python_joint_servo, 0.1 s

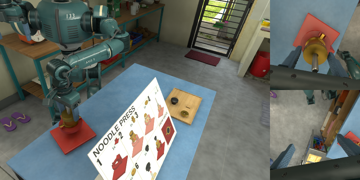R joints 131 41 -94 115 -52 98 -104, 326 -133 349, 0 0 -100, 0 100 0, 110. L joints 93 21 -95 67 94 -87 -167, 570 122 135, 0 0 -100, -54 -84 0, 68. Torso joints 448. Base. Camera 1084 329 662, -79 8 -61, 5 100 7
right.servo_j([2.287, 0.709, -1.637, 2.003, -0.908, 1.702, -1.819])
right.gripper.move(0.110)
left.servo_j([1.620, 0.366, -1.660, 1.163, 1.641, -1.526, -2.916])
left.gripper.move(0.068)
torso.move(0.448)
base.move(0.000, 0.000, 0.000)

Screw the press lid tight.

left.servo_j([1.621, 0.365, -1.662, 1.165, 1.639, -1.525, -2.917])
left.gripper.move(0.076)
